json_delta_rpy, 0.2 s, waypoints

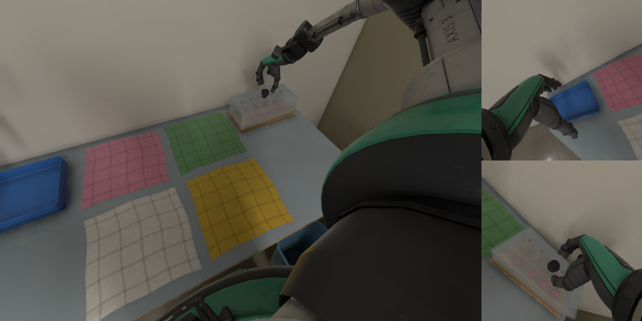R 576 -533 142, 2 1 -100, 100 7 2, 48, tips 15 16 124, 24 79 125, 6 79 125, -10 40 66, -22 39 59. L 546 241 324, 0 0 -100, -100 0 0, 96, tips 15 12 123, 21 -106 124, 4 -106 125, -13 -107 122, -28 -104 102. Base. Head -36 49. Camera 91 -46 536, 49 -38 -78, -58 -81 4

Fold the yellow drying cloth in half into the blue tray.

{"right": {"position": {"x": -10.5, "y": 10.9, "z": 24.6}, "rotation": {"roll": -0.5, "pitch": 1.0, "yaw": 0.0}, "grip": 0.52, "thumb": {"thumb_x": 0.2, "thumb_y": -1.8, "thumb_z": 0.0}, "index": {"index_x": 0.0, "index_y": 0.3, "index_z": 0.0}, "middle": {"middle_x": 0.0, "middle_y": 0.2, "middle_z": 0.1}, "ring": {"ring_x": 0.0, "ring_y": 0.0, "ring_z": 0.2}, "little": {"little_x": 0.3, "little_y": -0.1, "little_z": -0.6}}, "left": {"position": {"x": -0.1, "y": 0.0, "z": 0.1}}, "base": {"forward": 0.1, "left": -0.1, "turn_left": 0.0}}
